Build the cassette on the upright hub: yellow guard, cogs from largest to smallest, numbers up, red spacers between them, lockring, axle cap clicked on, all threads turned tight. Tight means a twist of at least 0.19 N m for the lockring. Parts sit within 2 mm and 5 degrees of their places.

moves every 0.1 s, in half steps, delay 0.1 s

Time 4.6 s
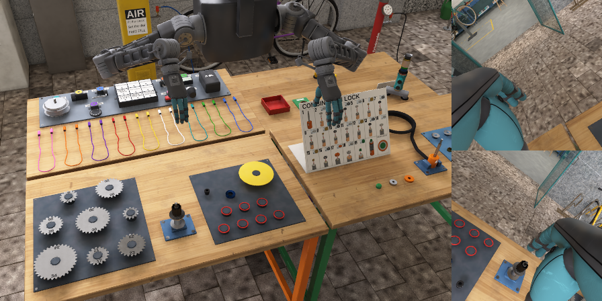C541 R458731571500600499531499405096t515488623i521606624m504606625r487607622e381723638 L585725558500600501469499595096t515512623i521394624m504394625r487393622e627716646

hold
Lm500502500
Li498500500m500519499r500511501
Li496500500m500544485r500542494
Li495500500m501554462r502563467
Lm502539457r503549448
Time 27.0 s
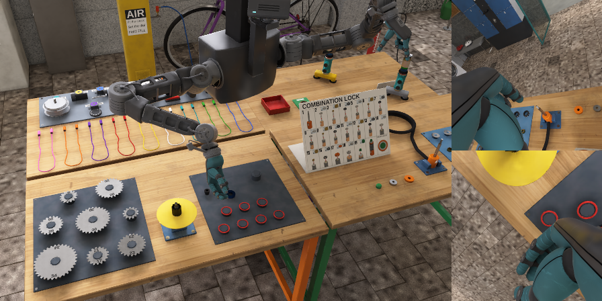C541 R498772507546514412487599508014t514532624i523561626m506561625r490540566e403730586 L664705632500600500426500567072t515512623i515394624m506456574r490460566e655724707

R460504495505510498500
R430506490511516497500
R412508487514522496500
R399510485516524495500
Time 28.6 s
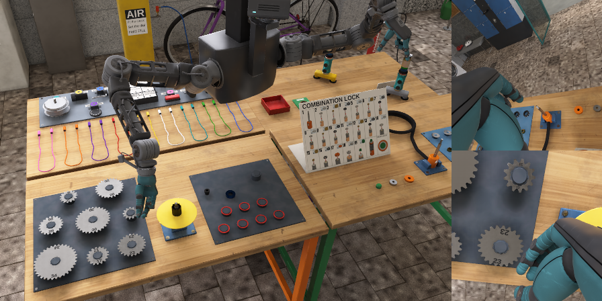C541 R421789496485544411516590541014t514532624i523561626m506561625r490540566e397713604 L664705632500600500426500567072t515512623i515394624m506456574r490460566e655724707

R401538482511530501500
R401536482509530500500
R401538482509530500500
R398538483509530500500
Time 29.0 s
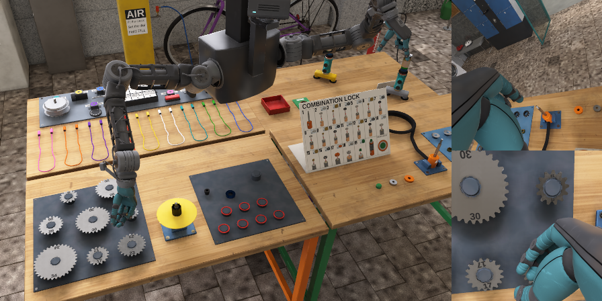C541 R399797492467550420525586544014t514532624i523561626m506561625r490540566e398718598 L664705632500600500426500567072t515512623i515394624m506456574r490460566e655724707

R399538481511530501500
R406534482511530501500
R414532484509526500500
R432524487504520500500
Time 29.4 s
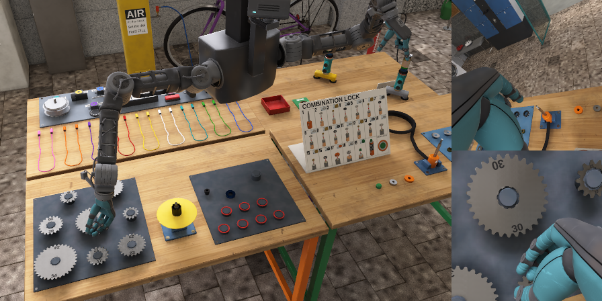C541 R378805489451556433535583544014t514532624i523561626m506561625r490540566e401727590 L664705632500600500426500567072t515512623i515394624m506456574r490460566e655724707

R453518491504514500500
R475508496502508501500
hold
hold
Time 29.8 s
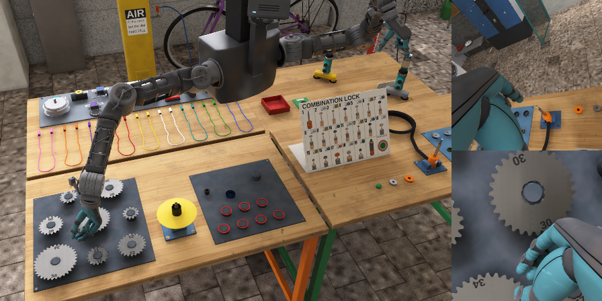C541 R369808488446557439538582543014t514532624i523561626m506561625r490540566e403731587 L664705632500600500426500567072t515512623i515394624m506456574r490460566e655724707

hold
R499514493
R497530485
R494538481
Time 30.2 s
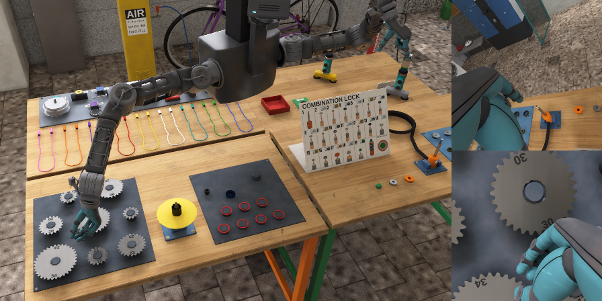C541 R369810487446557439538582543014t514532624i523561626m506561625r490540566e404734585 L664705632500600500426500567072t515512623i515394624m506456574r490460566e655724707

R491534479
R487526477
R483516477t501504500i500494500m500495500
R483506477
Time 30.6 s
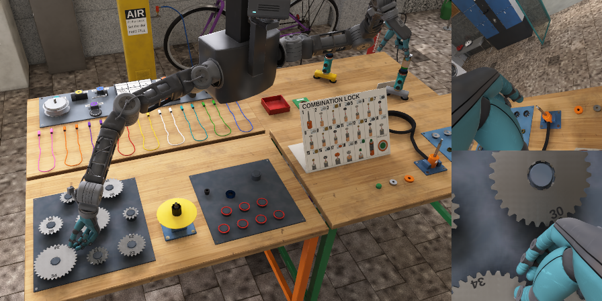C541 R366816483446557439538582543014t515532624i523561626m506561625r490540566e408741579 L664705632500600500426500567072t515512623i515394624m506456574r490460566e655724707

R483504480t500504501i500499500m500495500
Rt500503500i500502499m500494499
Rt500504500m500494500
Rt500505500m499500500
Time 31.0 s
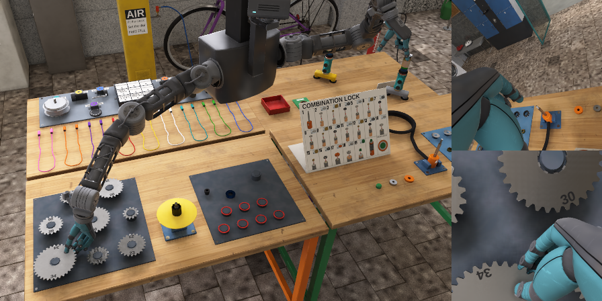C541 R364817479446557439538582543005t515537625i523558625m507555625r490540566e412745576 L664705632500600500426500567072t515512623i515394624m506456574r490460566e655724707

R498500499t500504499i500498500m499498499
Rt501513495i499493498m499493496r500501498
R500498500499500502500t503520491i498489496m499487493r500500497
R500496500495502506500t503522490i498490496m499486492r500500497
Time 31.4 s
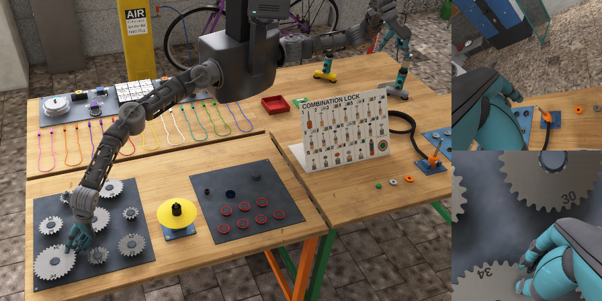C541 R364817479445557439538582543000t515541624i523556625m506554626r490541565e412745576 L664705632500600500426500567072t515512623i515394624m506456574r490460566e655724707

R499494502490502511500i498490496m500486492r500500497
R499490502484500514500r500500497
R499486502480500517500r500500497
R498484499478500520500t501520491r500500497
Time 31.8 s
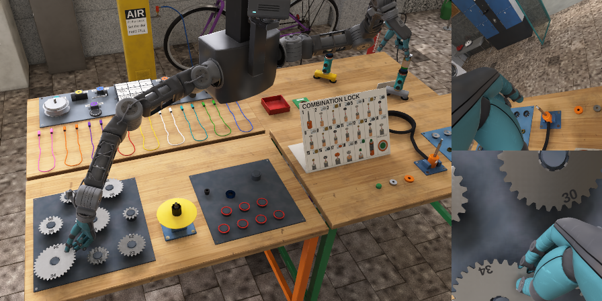C541 R363815479441546434531589535000t516542623i523554624m509553624r490540561e407739581 L664705632500600500426500567072t515512623i515394624m506456574r490460566e655724707

R498482499477500522500
R499478497475498521500t501521490i499492497m496489494r500501498
R499472497477498517500
R501466498481500515500
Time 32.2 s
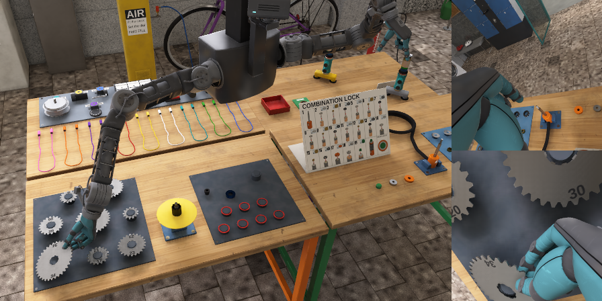C541 R363810479435526428517597519000t516541624i523554624m505552624r490541558e404734585 L664705632500600500426500567072t515512623i515394624m506456574r490460566e655724707

R501460498485500512500r500501499
R498460499491500509500
R498466499
R498478499t500522489m502490495r499501499
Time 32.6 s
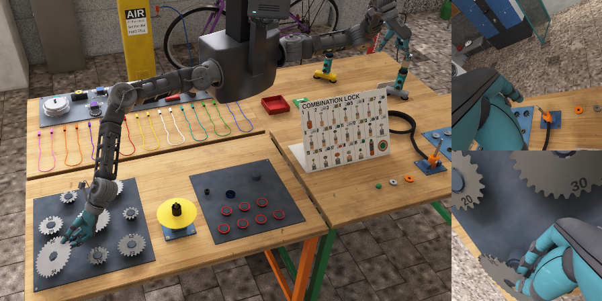C541 R363802479434514426509599511000t516541624i523554624m503551624r490542557e402729588 L664705632500600500426500567072t515512623i515394624m506456574r490460566e655724707

hold
R500498500
hold
R500496500
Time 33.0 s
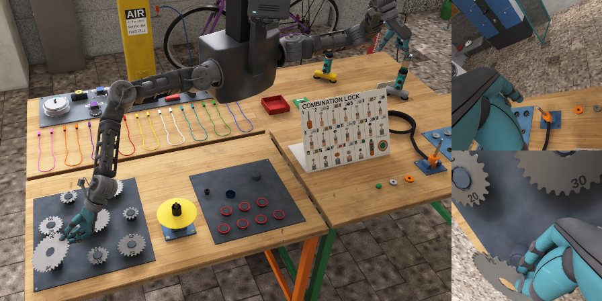C541 R363800479434514426510599511000t517541623i523553624m508552624r489543556e402729588 L664705632500600500426500567072t515512623i515394624m506456574r490460566e655724707

R498482499
R498464499
R498438499t498522490i499494498e491482518
R501422498
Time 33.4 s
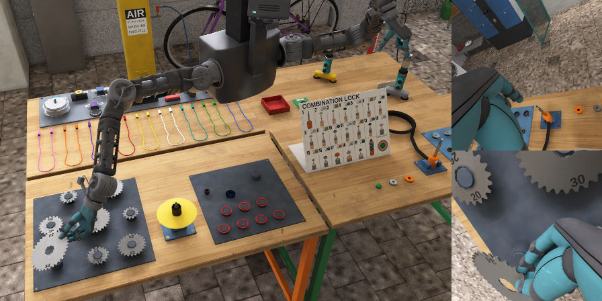C541 R363795479434514426509599511000t517541623i523553624m508552624r489543556e401726590 L664705632500600500426500567072t515512623i515394624m506456574r490460566e655725707

R499414497
R501418498
R498432499
R500454500
